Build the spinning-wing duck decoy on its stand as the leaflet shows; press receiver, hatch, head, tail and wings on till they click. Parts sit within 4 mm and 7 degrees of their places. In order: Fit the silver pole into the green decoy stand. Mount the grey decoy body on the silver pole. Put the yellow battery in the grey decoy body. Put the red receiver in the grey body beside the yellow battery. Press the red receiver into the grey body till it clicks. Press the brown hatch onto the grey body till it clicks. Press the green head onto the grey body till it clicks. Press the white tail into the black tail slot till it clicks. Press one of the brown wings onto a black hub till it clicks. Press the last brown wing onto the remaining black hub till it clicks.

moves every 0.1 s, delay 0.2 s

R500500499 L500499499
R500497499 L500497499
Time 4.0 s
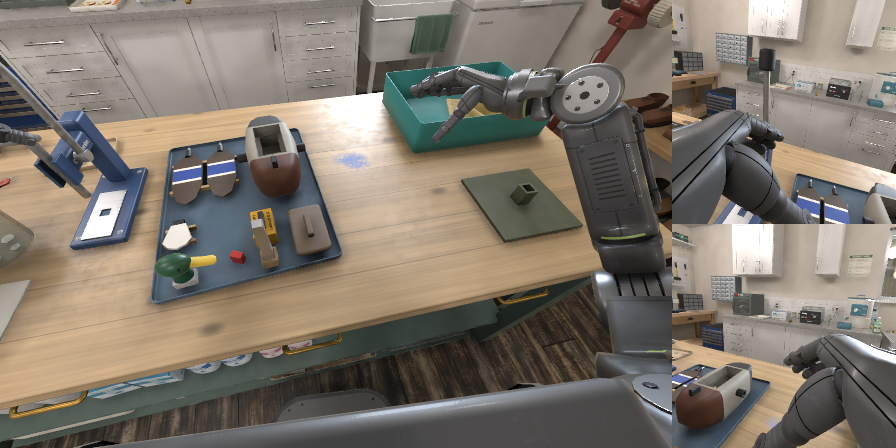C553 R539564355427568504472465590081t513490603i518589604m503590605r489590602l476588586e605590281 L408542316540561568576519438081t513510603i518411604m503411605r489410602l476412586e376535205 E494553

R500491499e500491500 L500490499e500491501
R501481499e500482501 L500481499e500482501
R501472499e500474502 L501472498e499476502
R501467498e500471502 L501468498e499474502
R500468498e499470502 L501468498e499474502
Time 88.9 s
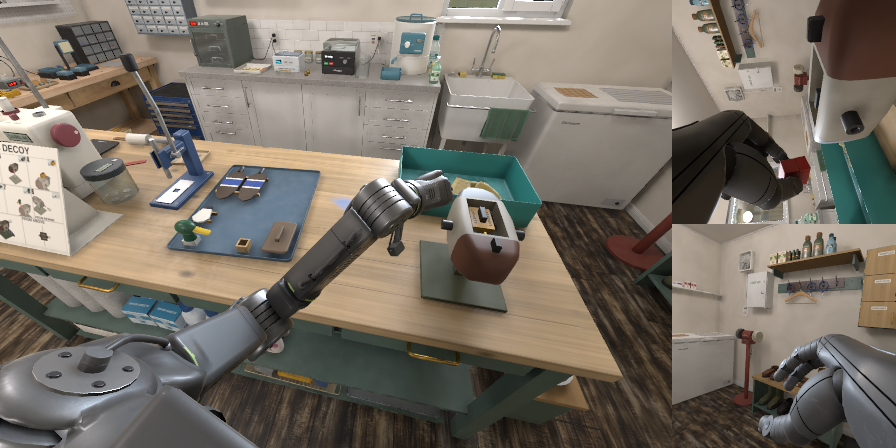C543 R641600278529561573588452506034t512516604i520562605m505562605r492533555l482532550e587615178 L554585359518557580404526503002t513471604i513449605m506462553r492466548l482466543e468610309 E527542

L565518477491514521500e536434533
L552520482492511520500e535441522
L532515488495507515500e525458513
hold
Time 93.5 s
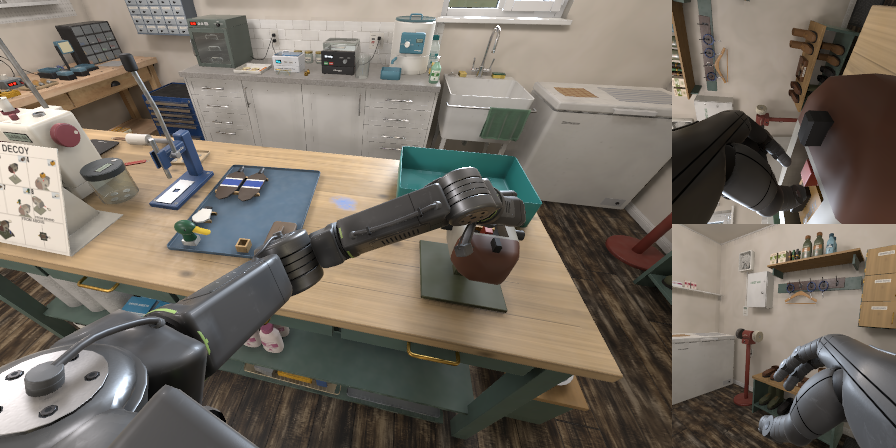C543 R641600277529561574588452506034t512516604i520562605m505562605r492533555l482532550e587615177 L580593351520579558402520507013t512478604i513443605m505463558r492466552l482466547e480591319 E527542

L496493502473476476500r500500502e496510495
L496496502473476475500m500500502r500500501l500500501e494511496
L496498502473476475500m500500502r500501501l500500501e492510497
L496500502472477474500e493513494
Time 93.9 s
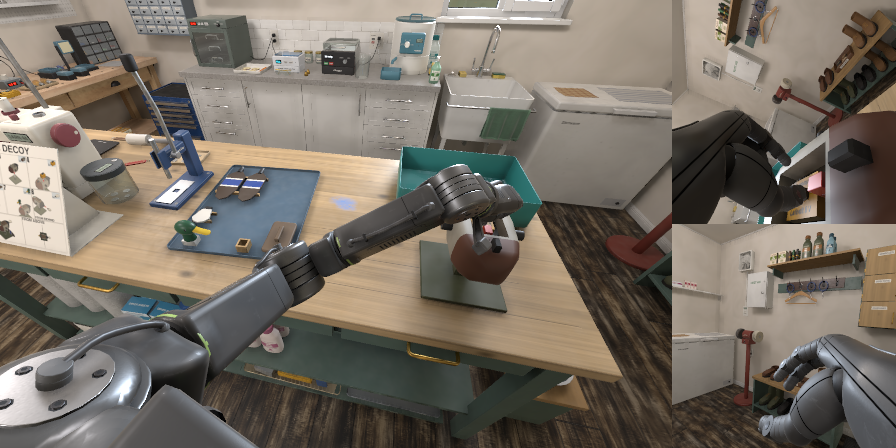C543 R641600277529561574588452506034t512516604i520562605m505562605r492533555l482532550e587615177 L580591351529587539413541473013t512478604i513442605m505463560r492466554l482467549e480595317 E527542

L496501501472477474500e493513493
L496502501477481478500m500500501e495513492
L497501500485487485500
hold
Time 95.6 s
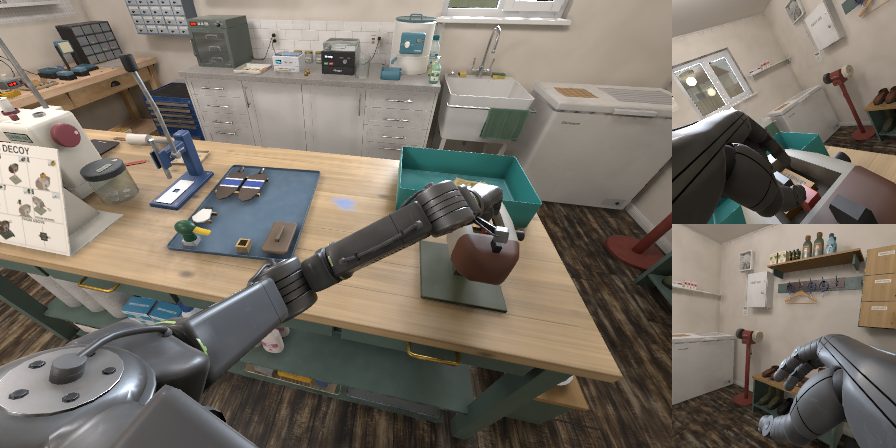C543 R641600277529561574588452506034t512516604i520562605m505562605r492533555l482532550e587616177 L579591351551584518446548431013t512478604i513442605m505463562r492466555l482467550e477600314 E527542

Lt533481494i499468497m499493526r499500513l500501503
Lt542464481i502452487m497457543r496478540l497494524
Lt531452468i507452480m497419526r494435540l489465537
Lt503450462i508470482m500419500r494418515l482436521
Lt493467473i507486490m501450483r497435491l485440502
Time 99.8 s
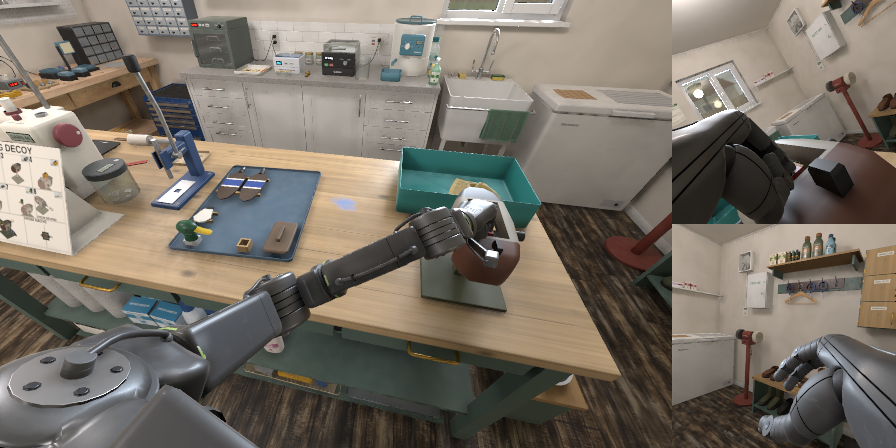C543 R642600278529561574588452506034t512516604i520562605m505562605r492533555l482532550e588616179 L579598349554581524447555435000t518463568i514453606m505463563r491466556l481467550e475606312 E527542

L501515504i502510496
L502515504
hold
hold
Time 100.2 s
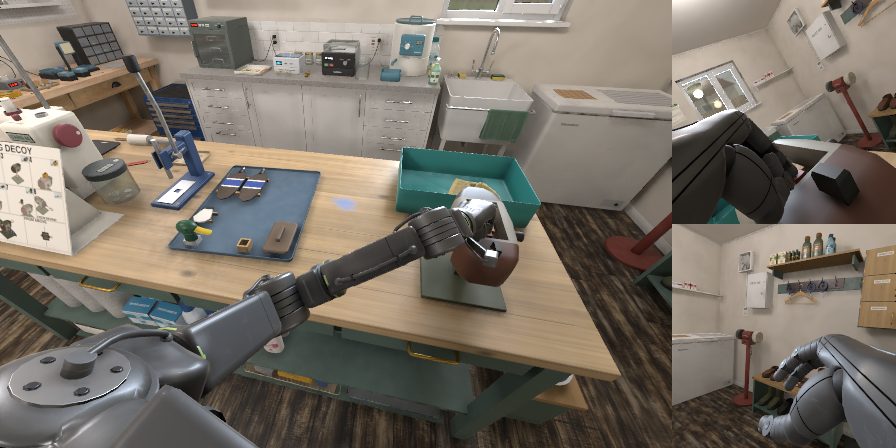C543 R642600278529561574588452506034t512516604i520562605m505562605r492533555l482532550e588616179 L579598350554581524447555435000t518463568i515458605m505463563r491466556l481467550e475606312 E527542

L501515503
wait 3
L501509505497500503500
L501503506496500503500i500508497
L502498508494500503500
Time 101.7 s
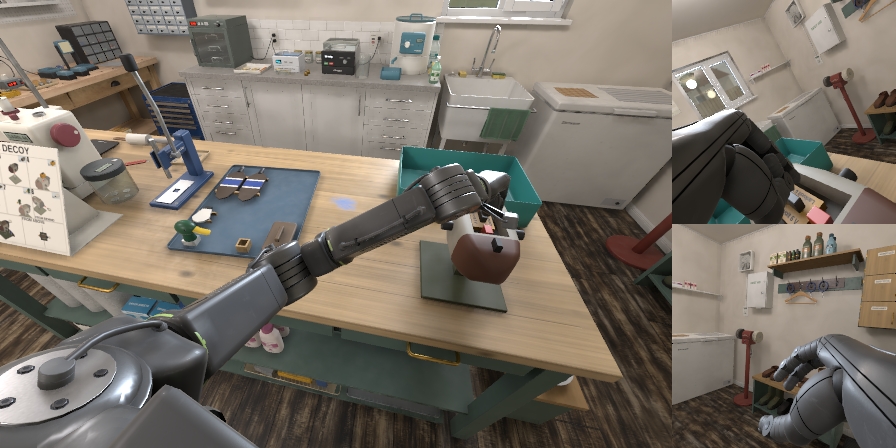C543 R641600277529561574588452506034t512516604i520562605m505562605r492533555l482532550e587615178 L579580351551584518445549432000t518463568i515463604m505463563r491466556l481467550e477591320 E527542

hold
L498498500i500498501
hold
hold
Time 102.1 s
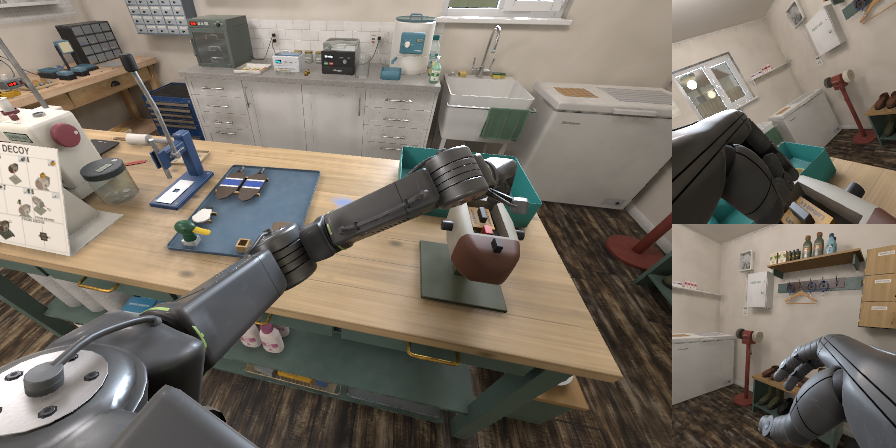C543 R641600277529561574588452506034t512516604i520562605m505562605r492533555l482532550e587615177 L579577350551584518445548432000t518463568i515461604m505463563r491466556l481467550e477588322 E527542

Lt500500506i499492502
Lt498507525i497477504
Lt496527536i497461502
Lt496543529i499460498
Lt497540513i500472496l501500500
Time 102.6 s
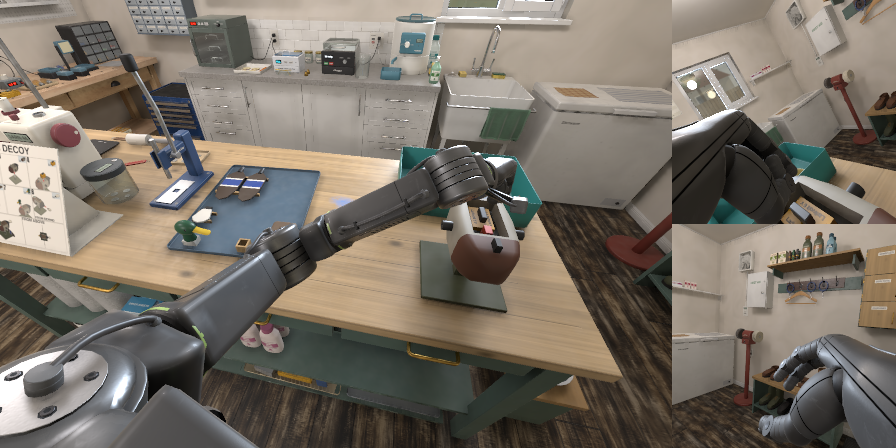C543 R641600277529561574588452506034t512516604i520562605m505562605r492533555l482532550e587615177 L579577350551584518445548432000t517465583i513446608m505463563r491466556l481467550e477588322 E527542

Lt499525500
hold
hold
Lt500502499
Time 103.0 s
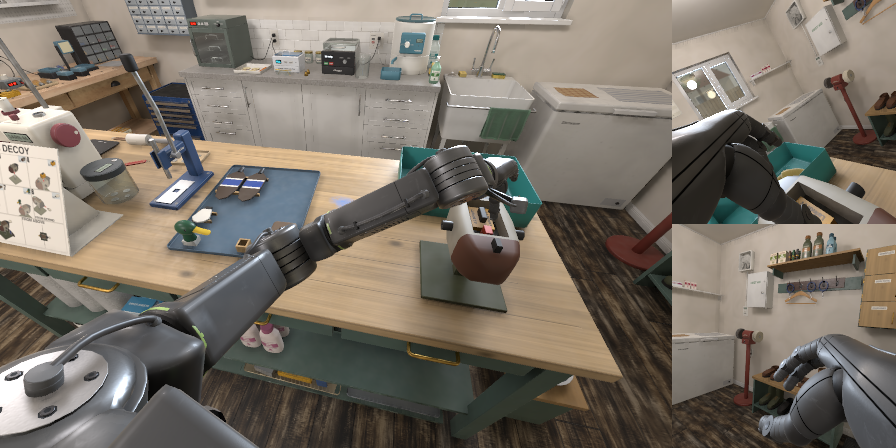C543 R641600277529561574588452506034t512516604i520562605m505562605r492533555l482532550e587615177 L579577350551584518445548432058t513508604i512412604m505463563r491466556l482467550e477588322 E527542

hold
hold
hold
hold
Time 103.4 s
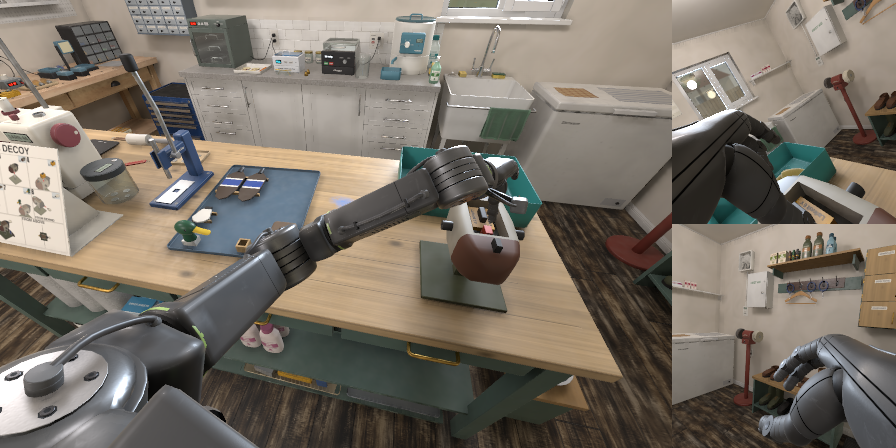C543 R641600277529561574588452506034t512516604i520562605m505562605r492533555l482532550e587615177 L579577350551584518445548432061t513511603i512411604m505463563r491466556l482467550e477588322 E527542

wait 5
L474510507507502502500t499491502i500509502
L450521514515504504500t499485502i500514502
L428530520521506507500t499484501i500516501
L418533522523507509500t500488500i500512500
L416535522523507511500t500490500i500511500e408504496
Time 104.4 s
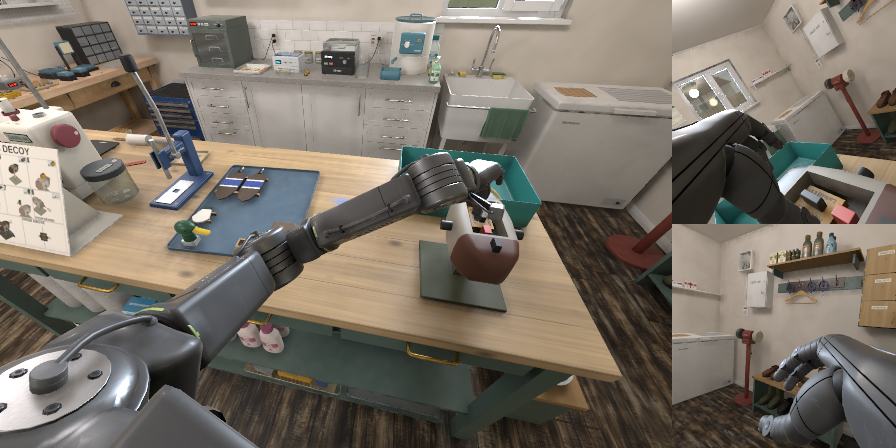C543 R641600277529561574588452506034t512516604i520562605m505562605r492533555l482532550e586615178 L568582354549583526442554439042t512498605i512424606m505463563r491466556l482467550e464592323 E527542

L416535522522506512500t500488500i500512500e409496491
L416535521522506513500t500495500i500503500m500500499r500500499e411489486
L416535521521506514500t501489499i501509499m500500498r500500498l500500498e415483481
L415535520521506516500t501500500i500503500m500501500r501500500l501500500e420477477
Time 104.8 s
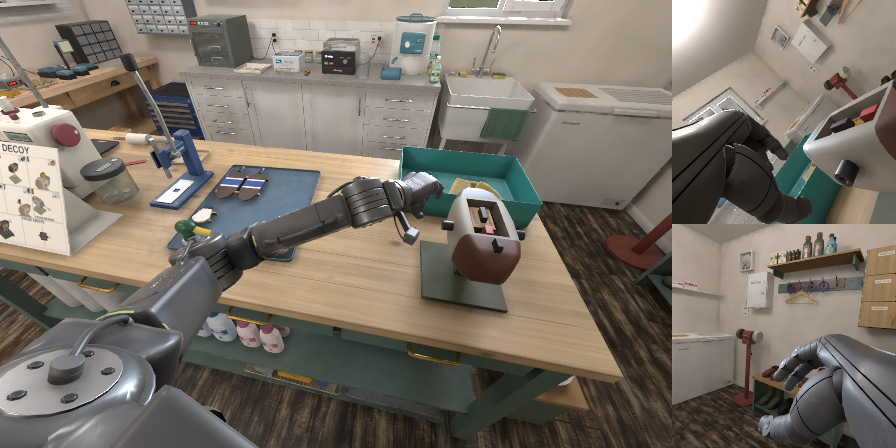C543 R641600277529561574588452506034t512516604i520562605m505562605r492533555l482532550e587615177 L543592362542580543432559457023t512486605i512437605m505463563r491466556l482467550e437592320 E527542

L415535520520506517500t500497500m500500501l500500501
L415535520519507518500t500495499i500506499m500500501r500500501l500500501
L416535520518507519500t500499500i500501500
L416534520518508521500i500499500
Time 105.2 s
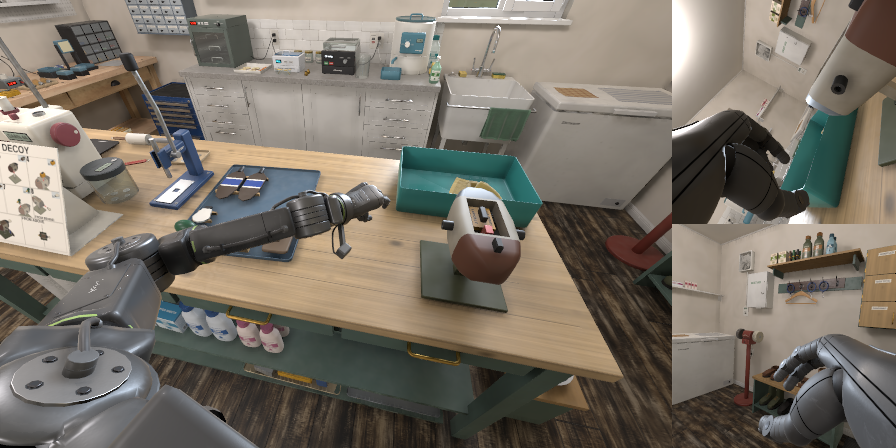C543 R641600277529561574588452506034t512516604i520562605m505562605r492533555l482532550e588615177 L517603369532575558420554475017t513482604i513441605m505463562r492466556l482467550e414585313 E527542

L416534520518508522500
L416535520517510523500t500501500
L416536520516511524500
L416537520516512525500
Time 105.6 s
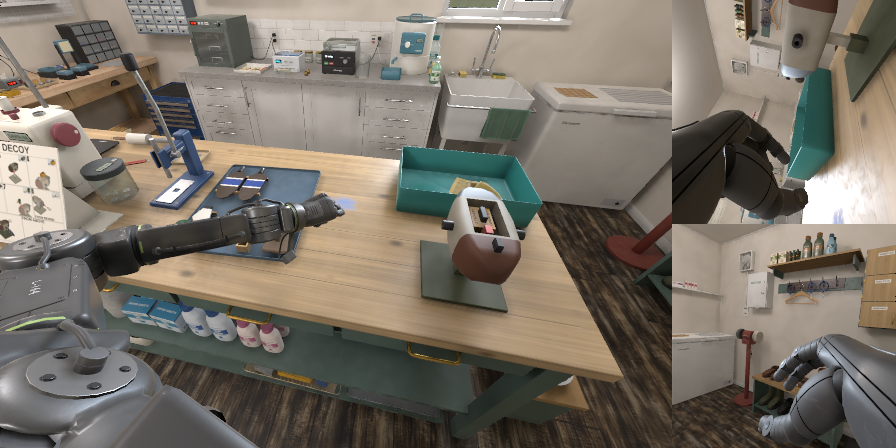C543 R641600278529561574588452506034t512516604i520562605m505562605r492533555l482532550e588615178 L491614376522568570408538492018t513482604i513440605m505463562r492466556l482467550e400574305 E527542

L418537520516513526500
L428535518514512524500
L441531514510511521500
L461522508506508514500
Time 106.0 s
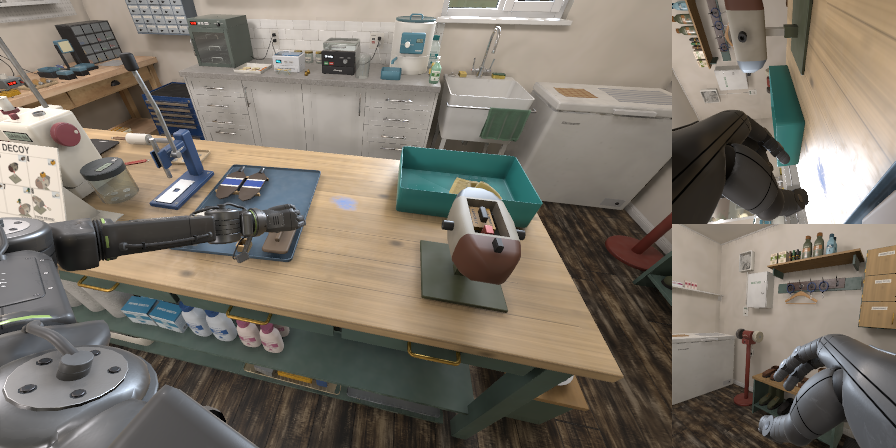C543 R641600278529561574588452506034t512516604i520562605m505562605r492533555l482532550e588615178 L467624383515560578401513509018t513482604i513440605m505463562r492466556l482467550e395565302 E527542

hold
hold
hold
hold
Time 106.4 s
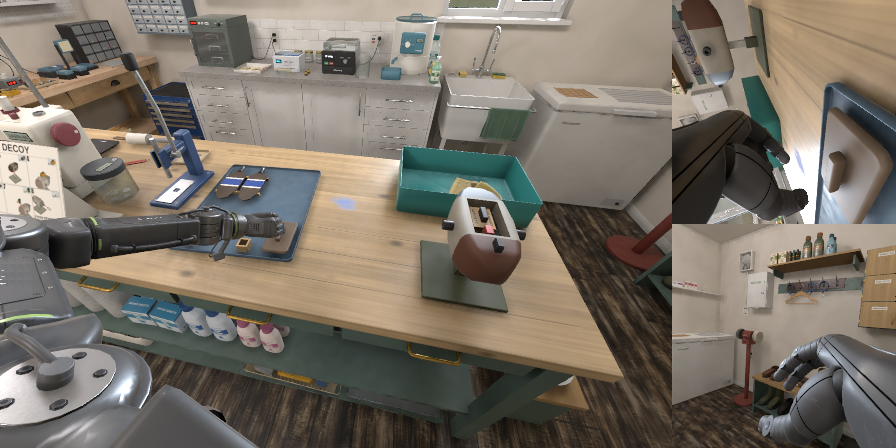C543 R642600278529561574588452506034t512516604i520562605m505562605r492533555l482532550e588615178 L457630385514558580401500516018t513482604i513440605m505463562r492466556l482467550e395565302 E527542

hold
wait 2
L502499499
hold
L502499499
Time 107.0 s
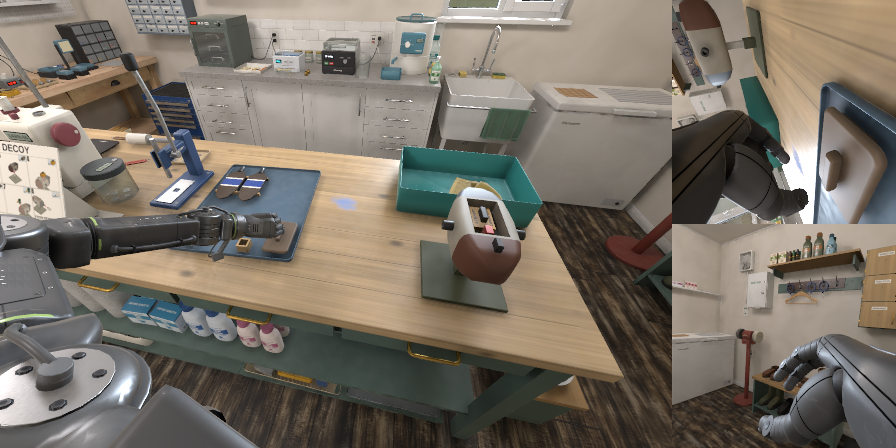C543 R641600278529561574588452506034t512516604i520562605m505562605r492533555l482532550e588615178 L457630386513558580401500516018t513482604i513440605m505463562r492466556l482467550e395565302 E527542

hold
hold
hold
L501510505501499500500
L501521510
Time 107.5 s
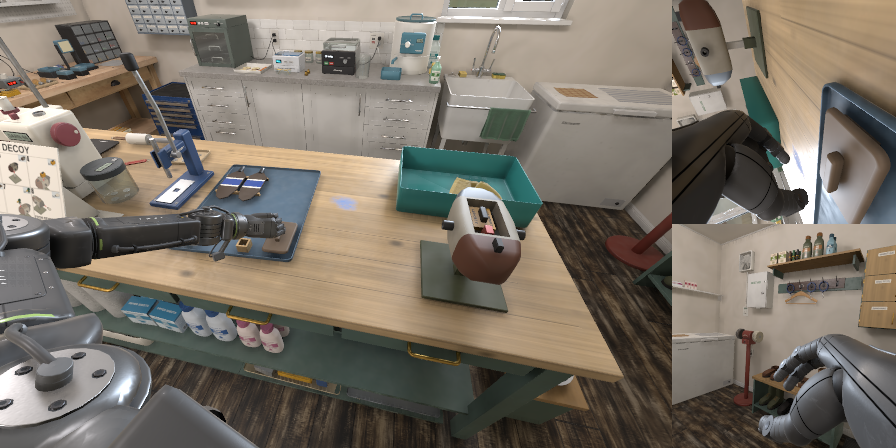C543 R641600278529561574588452506034t512516604i520562605m505562605r492533555l482532550e588615178 L457630386513558580401500516018t513482604i513440605m505463562r492466556l482467550e395565302 E527542

L501528513
L501527513
L501523510
L501518508
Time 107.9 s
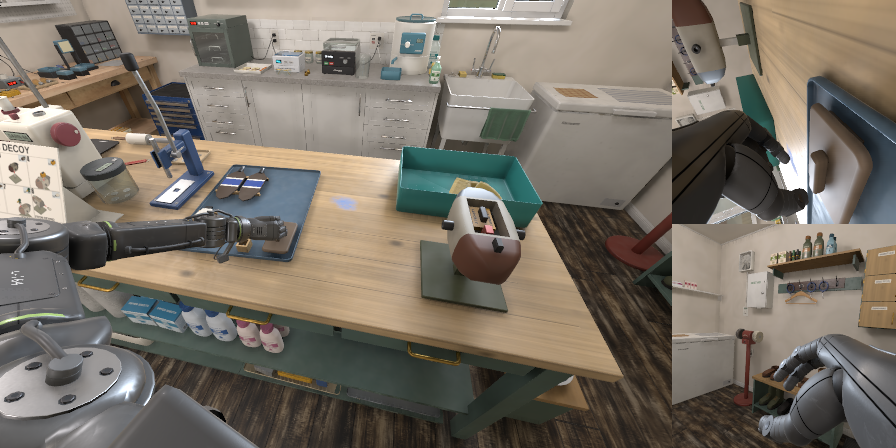C543 R641600278529561573588452506034t512516604i520562605m505562605r492533555l482532550e588615178 L458637389513558581401500516018t513482604i513440605m505463562r492466556l482467550e398570305 E527542

L501512505
hold
L500502500
hold
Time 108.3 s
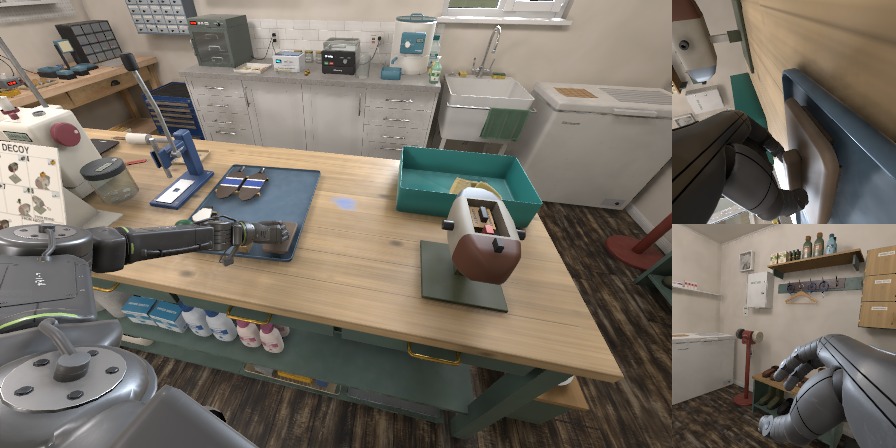C543 R641600278529561574588452506034t512516604i520562605m505562605r492533555l482532550e588615178 L458642392513557581401500516018t513482604i513440605m505463562r492466556l482467550e401573307 E527542

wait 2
Lt500497500i500502500
Lt500495500i500505500
hold
Lt500496500i500505500
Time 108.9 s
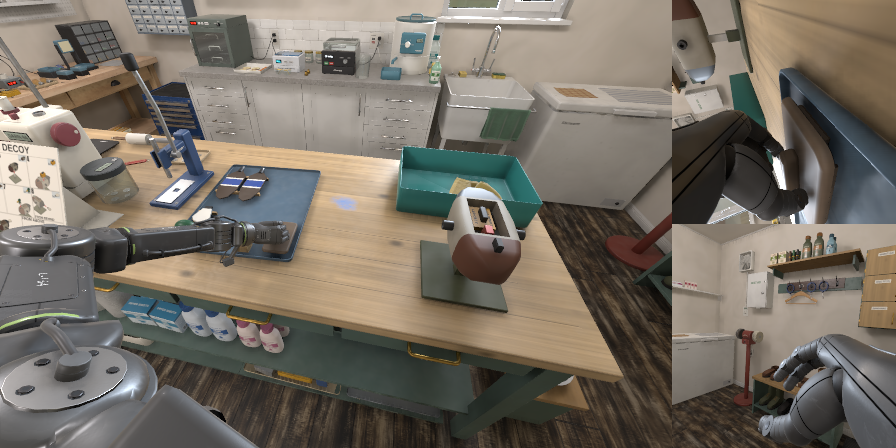C543 R641600278529561574588452506034t512516604i520562605m505562605r492533555l482532550e588615178 L458642392513557581401500515016t512481604i513441605m505463562r492466556l482467550e401574307 E527542

Lt500496500i500505500
Li500505500
Lt500497500i500505500
Lt500496500i501505500
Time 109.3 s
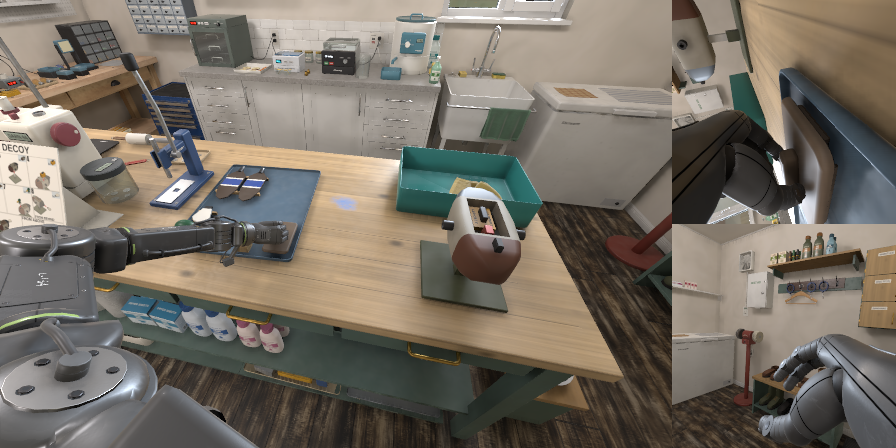C543 R641600278529561574588452506034t512516604i520562605m505562605r492533555l482532550e588615178 L458642392513557581401500515008t512475604i513447605m505463562r492466556l482467550e401574307 E527542

Lt500496500i501506500
Lt500499500i500503500
Lt501492497i502509496m500500499r500500499l500500499
Lt502484494i503516493m500500497r500500497l501500498
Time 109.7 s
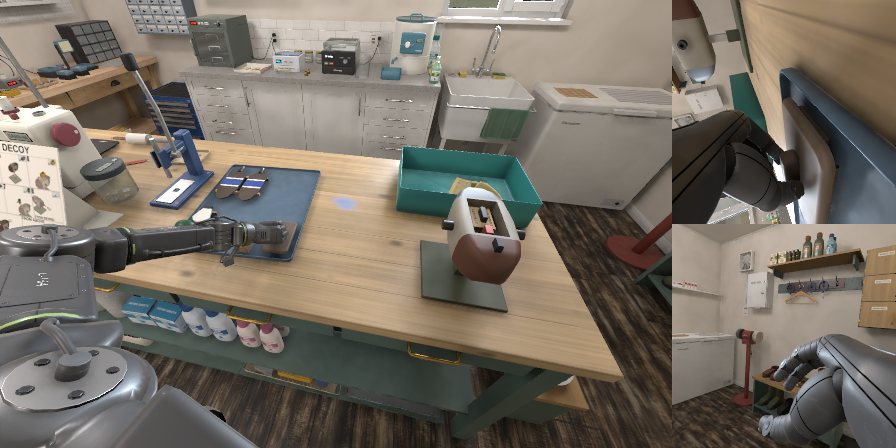C543 R641600278529561574588452506034t512516604i520562605m505562605r492533555l482532550e588615178 L458642392513557581401500515005t512474605i513450606m505463562r492466556l482467550e401574307 E527542

Lt502485495i503514494
Lt500491497i501508497m500500497l501499498
Lt500490497i501509497m500500497r500500498l501500498
Lt500488496i501512496r500500498
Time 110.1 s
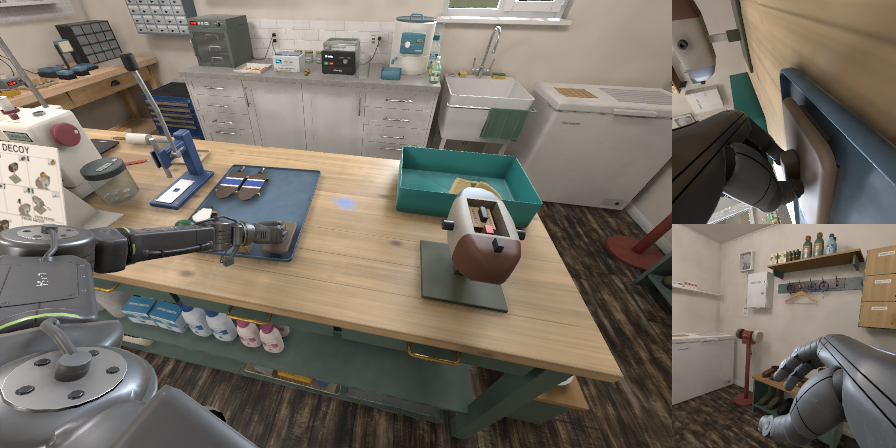C543 R641600278529561574588452506034t512516604i520562605m505562605r492533555l482532550e588615178 L458642392513557581401500515003t513473604i514451605m505463559r492466553l483467548e401574307 E527542

Lt500491497i501509497m500500497r500500498l500500498
Lt501491498r500500498l500500498
Lm500500497r500500498
Lr500500498l500500498
hold
Lm500499498r500499498l500499499
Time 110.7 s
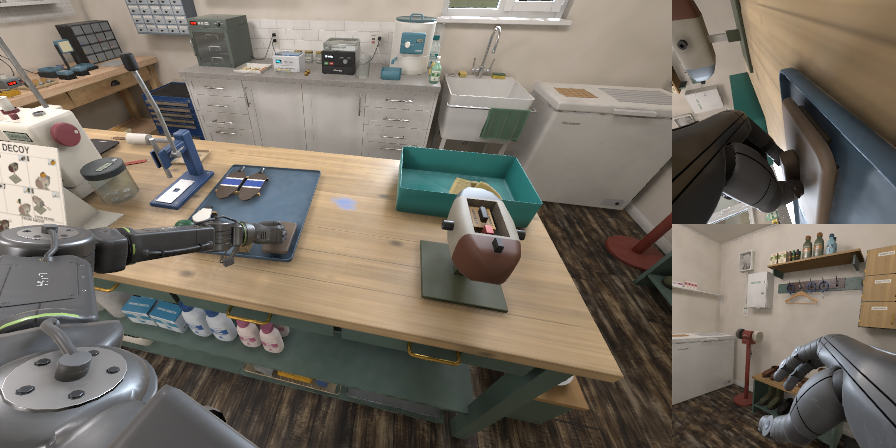C543 R641600278529561574588452506034t512516604i520562605m505562605r492533555l482532550e588615178 L458642392513557581401500515004t513473604i513451605m505463555r492466550l482467545e401574307 E527542

hold
hold
hold
hold
Li501508497r499499499l500499499
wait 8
L500488499
L504477499
L518463496501500498500
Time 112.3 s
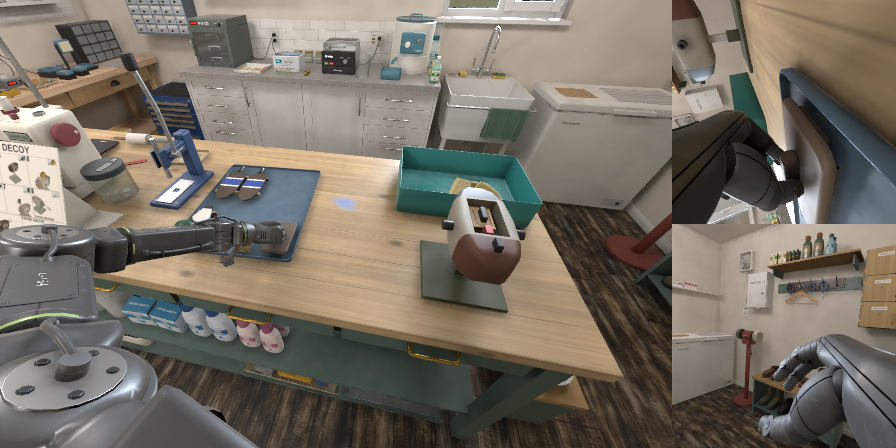C543 R641600278529561574588452506034t512516604i520562605m505562605r492533555l482532550e588615178 L458642392513557581401500515004t513473604i513451605m506462553r491465547l482465543e401573307 E527542

L535455492502500495500
L550451489502500494500t501489496i502511496r500499500
L558451487502501493500t501486495i502513495
L563452486502502494500t502485494i503515494
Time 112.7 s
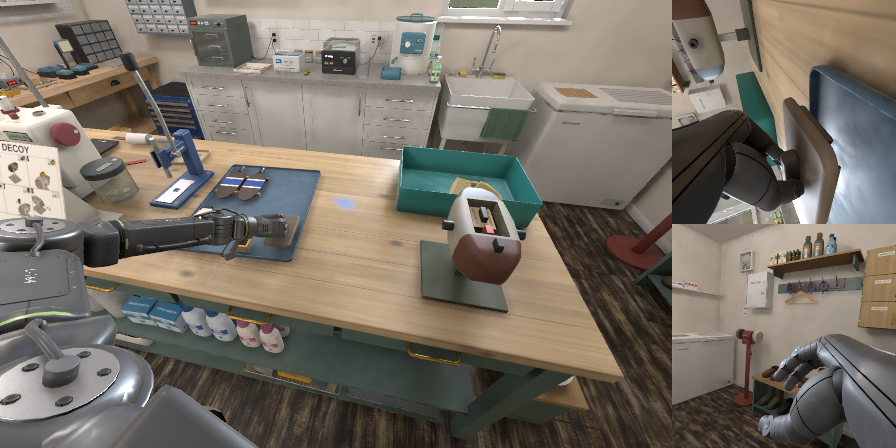C543 R642600278529561574588452506034t512516604i520562605m505562605r492533555l482532550e588615178 L464632390514556581401502515004t513473604i513451605m506462553r491465547l482465543e400568306 E527542

L565454485502502494500t502483494i503517493
L566455484501502495500t502481493i503519492
L567457483501503495500i503520491
L567458483500503496500t502481492
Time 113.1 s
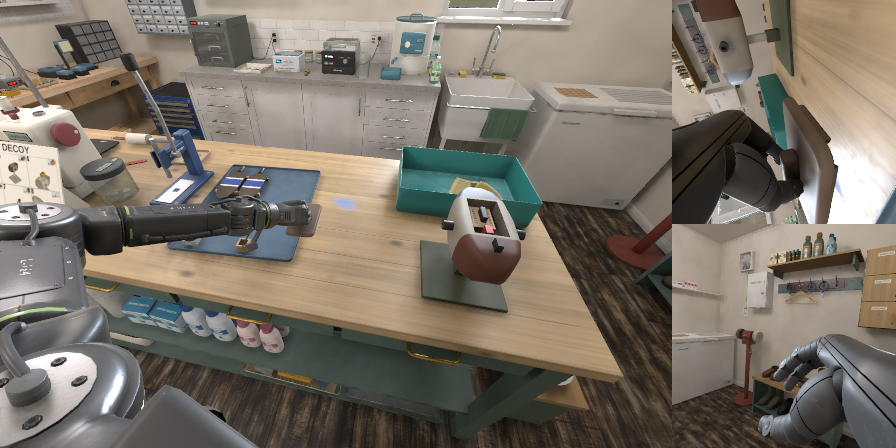C543 R641600278529561573588452506034t512516604i520562605m505562605r492533555l482532550e588615178 L483617387518554582402508517003t513472604i513451605m506462553r491464547l482465543e403564311 E527542

L568460482500504497500
L568461482500504498500
L569463481500504498500t504481492
L570464480499503499500
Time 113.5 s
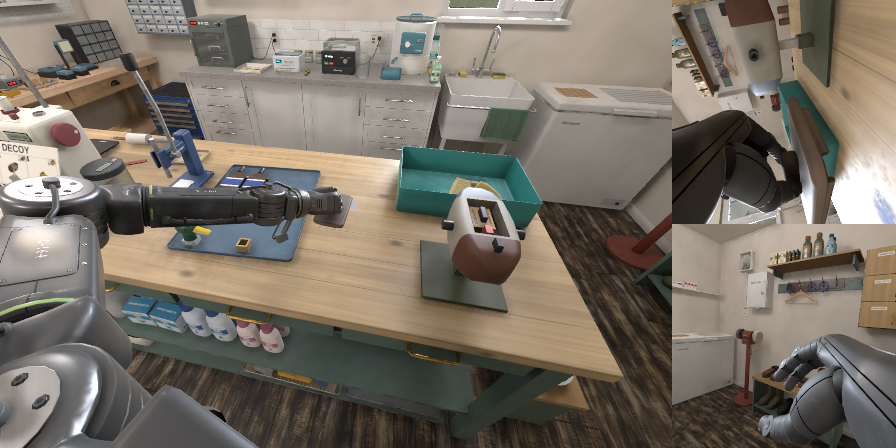C543 R641600278529561573588452506034t512516604i520562605m505562605r492533555l482532550e588615178 L504605382523553582403512520003t512472604i515452605m506462553r491464547l482465543e412558318 E527542

L571465479499503500500
L571467479499503500500
L571470478499503501500t505481493
L572473477499502502500
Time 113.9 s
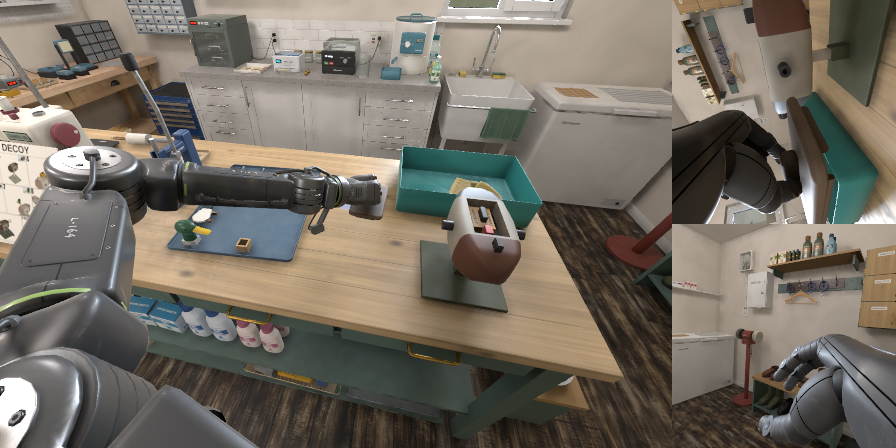C543 R641600277529561573588452506034t512516604i520562605m505562605r492533555l482532550e587615177 L526594376526553580404513523003t512472604i515452605m506462553r491464547l482465543e426551326 E527542

L573476477e568475512
L575481476500501503500e573478508
L576486475500500504500
L576494474500500506500
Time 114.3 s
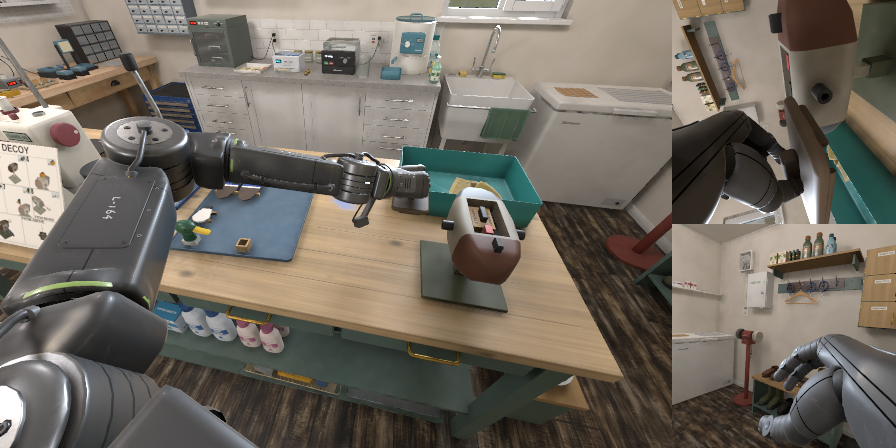C543 R641600277529561573588452506034t512516604i520562605m505562605r492533555l482532550e587615177 L548586370527555579404512524003t514472604i515452605m506462553r491464547l482465543e446544331 E527542

L573502474501499507500
L564509477501498507500
L552512481502498506500
L533510487
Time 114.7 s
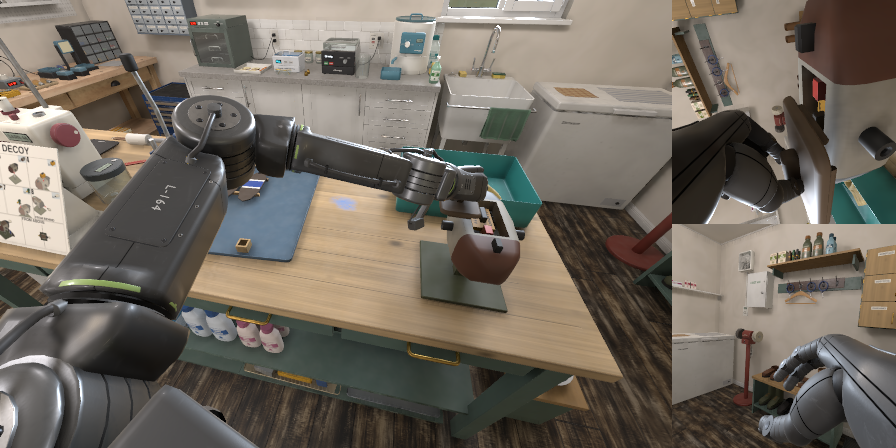C543 R641600277529561573588452506034t512516604i520562605m505562605r492533555l482532550e587616177 L571585363523557579403505524003t514472604i515452605m506462553r491464547l482465543e470541329 E527542

hold
L505502497500500501500
hold
L499500499500500500500
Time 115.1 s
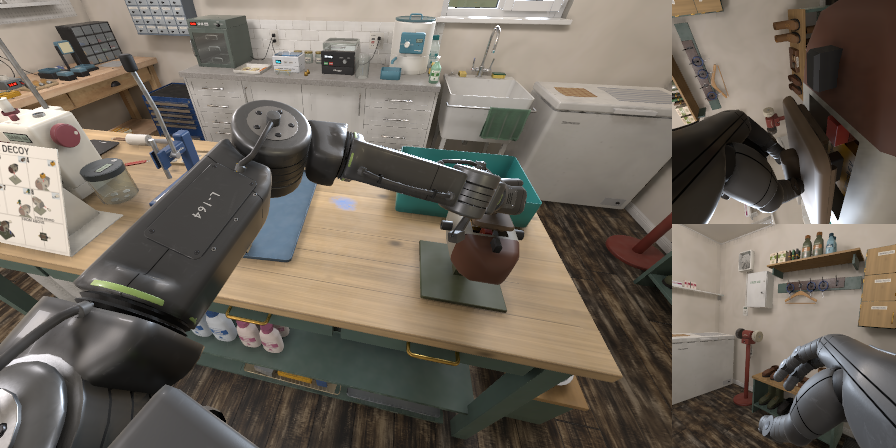C543 R641600277529561574588452506034t512516604i520562605m505562605r492533555l482532550e586616177 L582588359519556580403501522003t514472604i515452605m506462553r491464547l482465543e479542327 E527542

hold
hold
hold
hold
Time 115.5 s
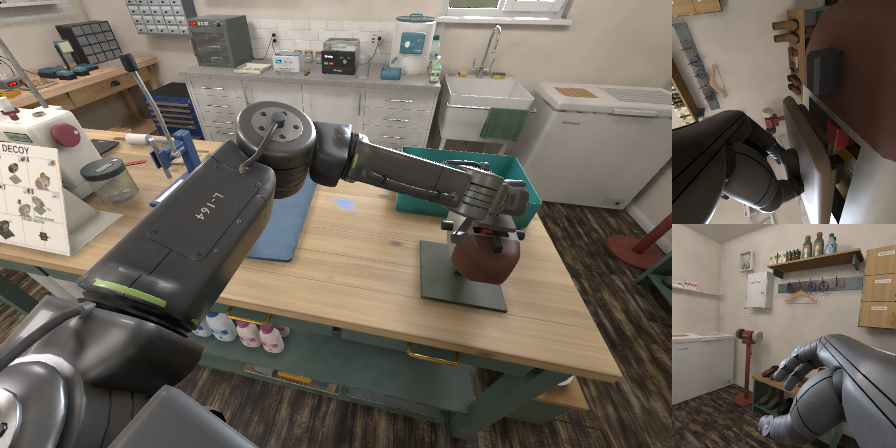C543 R641600277529561574588452506034t512516604i520562605m505562605r492533555l482532550e587615177 L583588359519557580403500522003t514472604i515452605m506462553r491464547l482465543e480542327 E527542

L497501500501500498500
L497503501501500496500
L497505501502499495500t505480492i502519491e497512503
L498507501501499494500e498514503
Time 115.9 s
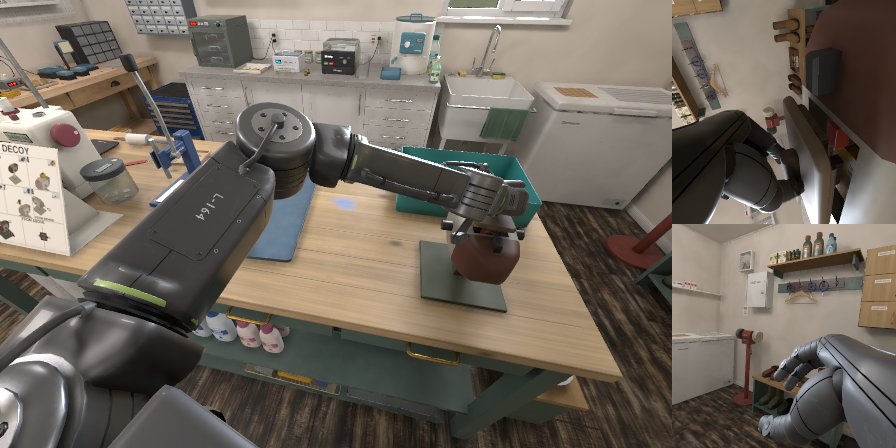C543 R641600277529561574588452506034t512516604i520562605m505562605r492533555l482532550e587615177 L582589359519556581403502522003t514472604i515452605m506462553r491464547l482465543e479543327 E527542

L498507501
L498507501t501483494i503515494
L498507500501500499500t499490497i502509497
L498506500t500491498
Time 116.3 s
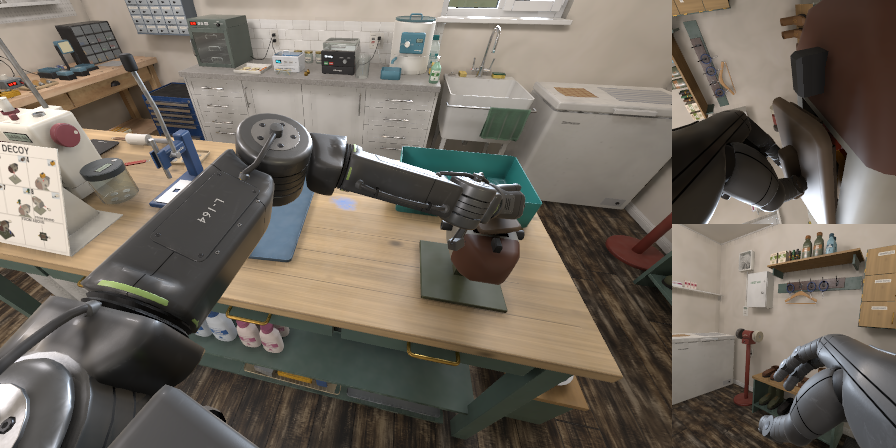C543 R641600277529561574588452506034t512516604i520562605m505562605r492533555l482532550e587615177 L582591360521554581403506522003t516472604i513451605m506462553r491464547l482465543e478547328 E527542

hold
Lt502490497i502513495
Lt502488496i502515494
Lt503486495i503518493
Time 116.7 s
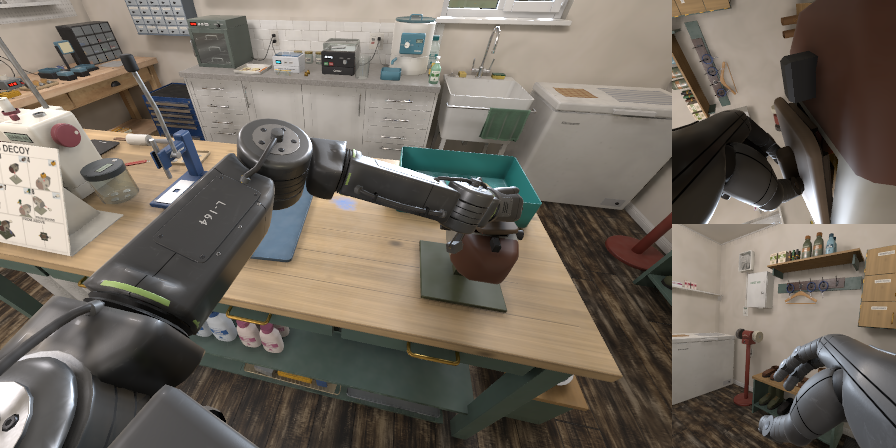C543 R641600278529561574588452506034t512516604i520562605m505562605r492533555l482532550e587616178 L583592360522553582403506522003t514471604i514450606m506462553r491464547l482465543e479548328 E527542

Lt503484494i503520492
L499500500500500500500t503483493i503521491
L498501501t501483493
Lt501482493i502522490
hold
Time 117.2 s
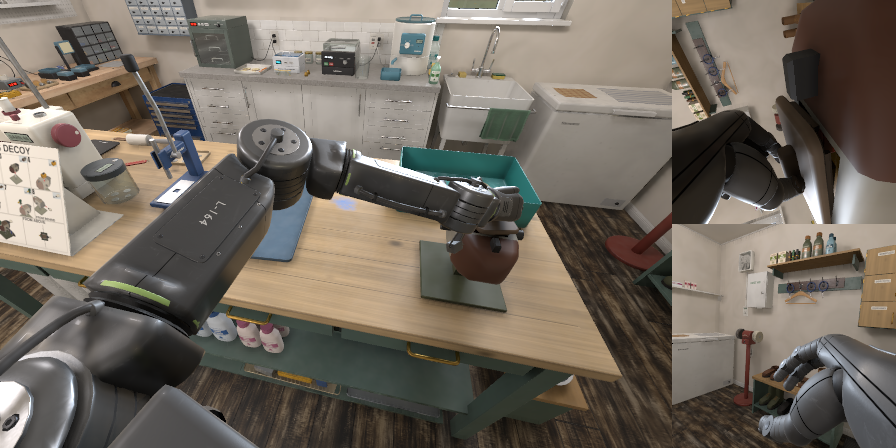C543 R641600278529561574588452506034t512516604i520562605m505562605r492533555l482532550e587616178 L583591360522553582403507522002t515471604i515450606m506462553r491464547l482465543e479548329 E527542

hold
hold
L498495500499500500500
L498491500
L498490500t501486495i503520492
